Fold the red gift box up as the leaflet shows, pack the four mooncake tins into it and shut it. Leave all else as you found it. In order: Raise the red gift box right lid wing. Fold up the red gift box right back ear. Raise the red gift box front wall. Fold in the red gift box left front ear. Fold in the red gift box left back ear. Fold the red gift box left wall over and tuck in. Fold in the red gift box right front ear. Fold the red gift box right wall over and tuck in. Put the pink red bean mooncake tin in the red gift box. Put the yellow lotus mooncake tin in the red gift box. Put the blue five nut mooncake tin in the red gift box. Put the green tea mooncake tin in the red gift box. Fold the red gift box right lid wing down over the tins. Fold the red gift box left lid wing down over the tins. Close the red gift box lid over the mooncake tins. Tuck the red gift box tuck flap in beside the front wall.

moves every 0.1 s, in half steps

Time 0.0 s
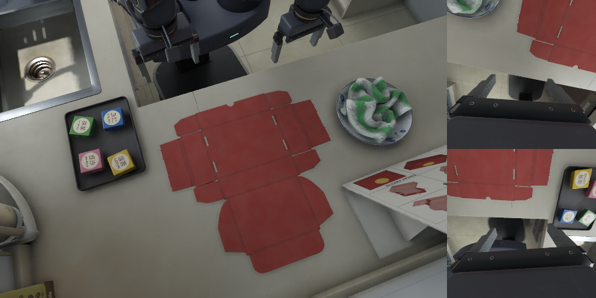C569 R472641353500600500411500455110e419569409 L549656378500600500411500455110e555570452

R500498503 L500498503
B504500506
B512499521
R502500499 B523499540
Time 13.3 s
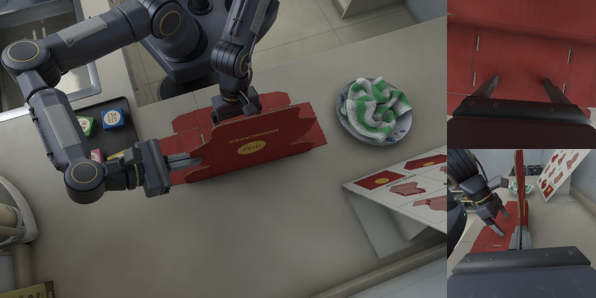C569 R488652300587536534536500407002e396633349 L511683331511594467405500469100e532586411

R488502429577510530500e578500428 L452508521
R498514432581506532500e596520418 L460510517
R504514455555502522500 L475510513
hold
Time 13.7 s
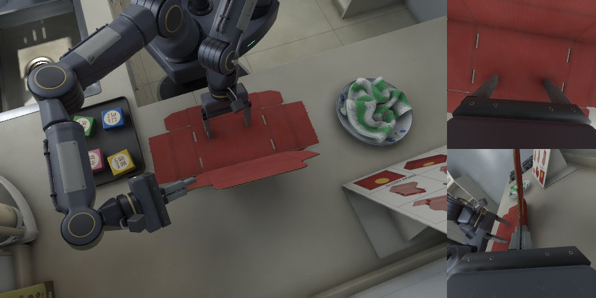C569 R486654288583533546528546416002e411634336 L506683333511594467405500468100e528585413

R501496504503500503500
hold
hold
R503500503500498500512
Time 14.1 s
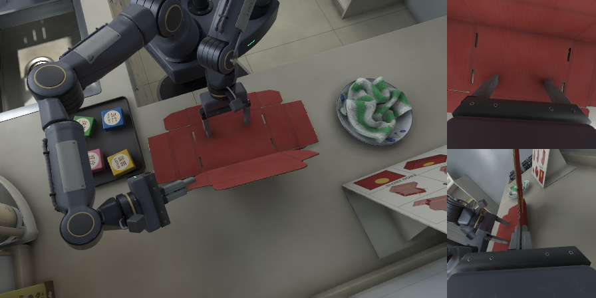C569 R486654288583533545527547416002e411634336 L505683333511594467405500468100e527585413

hold
hold
hold
L495508507
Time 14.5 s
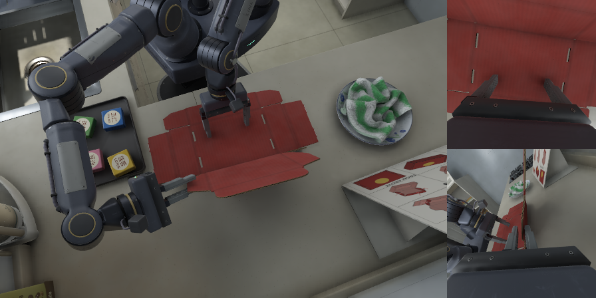C569 R487654288582533546528547416014e412634335 L505683333511594467405500468100e527585413

hold
R496498501
R475490489 L498502504
R458484477503502503500 L504494505
R455492477510512515500 L521476503507502502500
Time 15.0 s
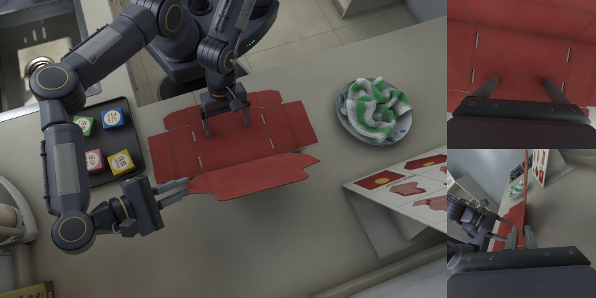C569 R482653286582533546527548416014e413634335 L505683333511594467405500468100e528585413

R467506485517522530500 L547458503511500504500
R479520494523528541500 L582466505519500508500
R487530500528532547500 L609486506526500510500
R491534502528534547500 L608510505526500510500
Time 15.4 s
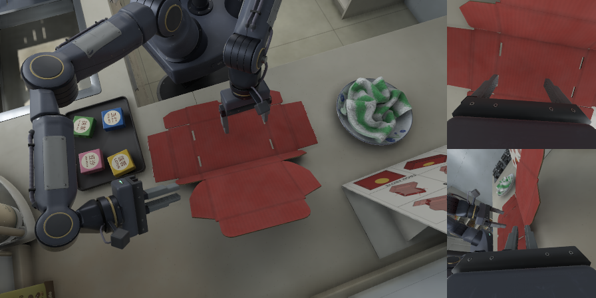C569 R477656283580547537498564423014e411627338 L520677334507598479405500468100e541585412

R490534503529534548500 L588524506522500508500
R490532503528534547500 L548530505514500504500
R491532505527532548500 L517530502
R489534506527534548500e518468500 L501530502
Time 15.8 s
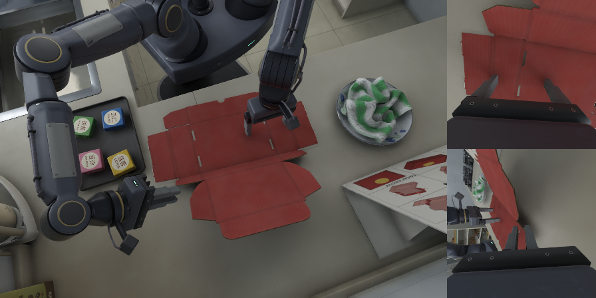C569 R475663284568566531458571443014e413617341 L532682334503600491405500468100e549590408

R491534505528534547500 L500526503
R494540508526532544500 L500520503
R502550512523528541500
R515560519517518527500
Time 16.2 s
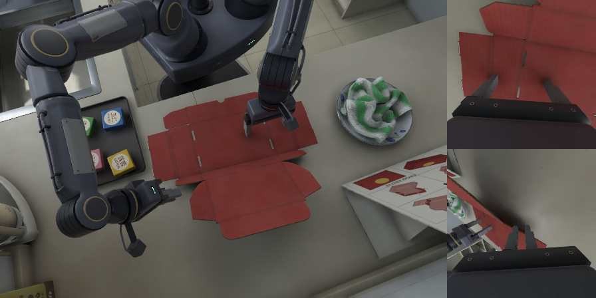C569 R474672285553579531427561469014e418612340 L532683334503599490405500468100e549591408

R523560525509510514500
R507532541498506507500
R489498556488506505500
R489476566472516497500e451416595
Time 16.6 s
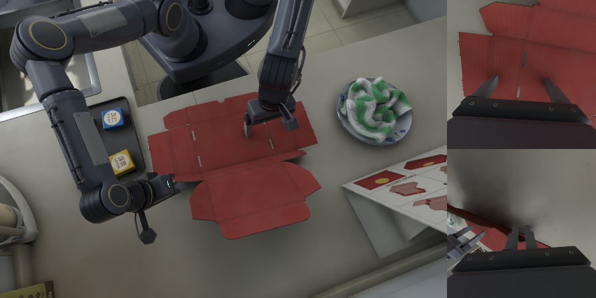C569 R475679293548583528421555474014e416607344 L532683334503599490405500468100e549591408

R502476568458526490500
R523476572455526498500
R546478571459518516500
R566486555463512525500
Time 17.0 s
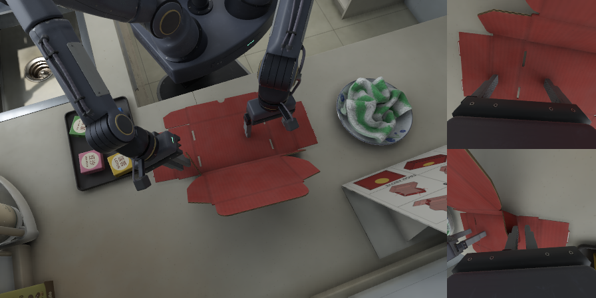C569 R479675306549587495416546472014e415586367 L532683334503599490405500468100e549591408

R573498536465510526500
R573510507469508523500
R570518484477504519500
R550516479486502511500
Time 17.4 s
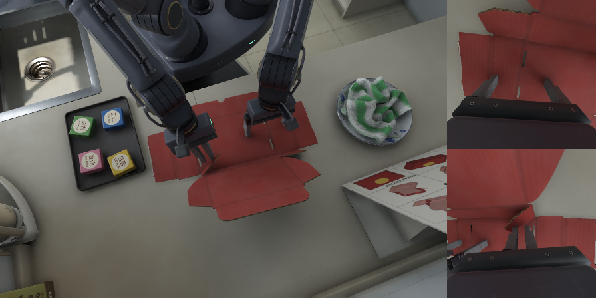C569 R494677309532591474408524469014e429578368 L532683334503599490405500468100e549591408

R527506488
hold
R500498503498500501500
hold
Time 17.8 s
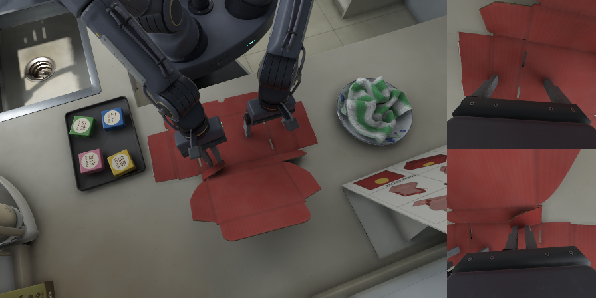C569 R497678307530591471407521469014e431578366 L532683334503599490405500468100e549591408

R501500502
R500500500
hold
hold
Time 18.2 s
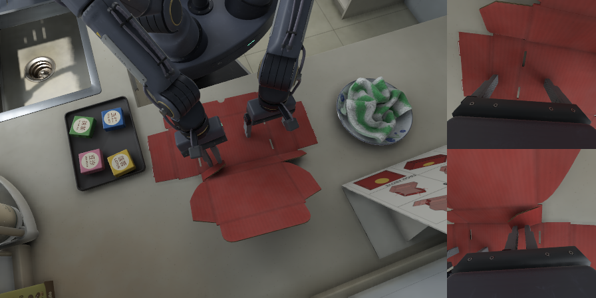C569 R497678307530591470407521469014e431578365 L532683334503599490405500468100e549591408

R486462517508496506540
R471432537513490513540
R472432557510466518540
R481462565507444521540
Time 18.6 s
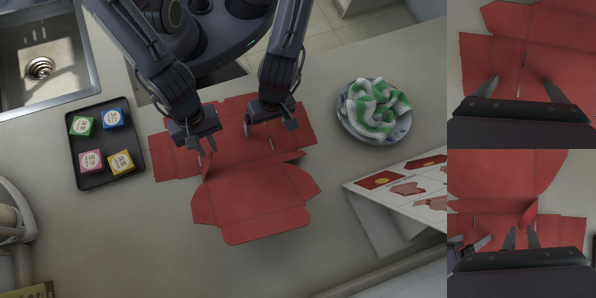C569 R493668313526594478409516461029e431574375 L532683334503599490405500468100e549591408

R488484567502430522533
R491496564498426520500
R491502562497426518500
R490502563497424518500
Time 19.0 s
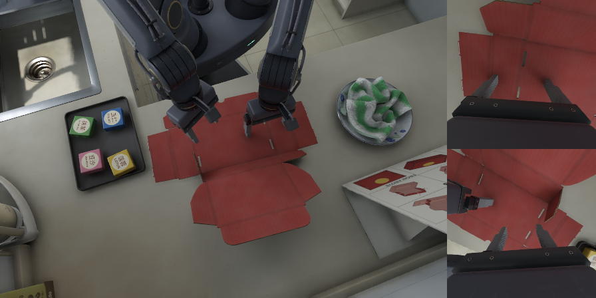C569 R490667327520597490439504421062e433571383 L532683334503599490405500468100e549591408

R491502559497426518500
R491502559497426518500
R490502557497428518500
R489504559497428518500
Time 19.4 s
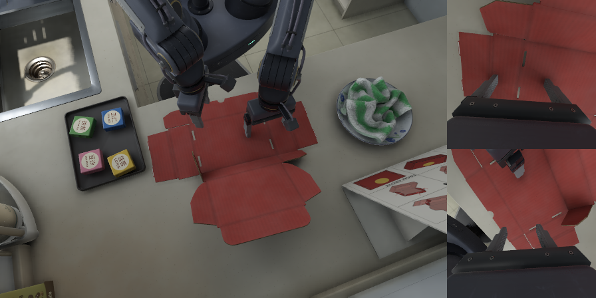C569 R488667339511599495487497401062e435568389 L532683334503599490405500468100e548591408

R490518554498432517500
R490536547497438515500
R493556529499458511500
R497564515499480506500e473530416
